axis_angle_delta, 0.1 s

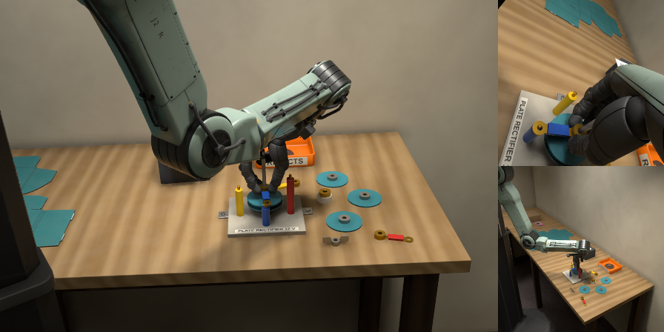R 438 210 923, 0 0 -100, -59 81 0, 11, tips 19 42 149, 31 71 150, 9 73 149, -14 52 67. Base. Camera -135 -673 1528, 46 76 -47, 84 -54 -5

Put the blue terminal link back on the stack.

position: 0.0 -0.1 -0.4; gripper: 0.0; thumb: 0.1 1.3 -0.4; index: -0.2 -0.7 -0.2; middle: -0.1 -0.7 -0.3; ring: 0.0 0.0 0.0
base: 0.0 0.0 0.0
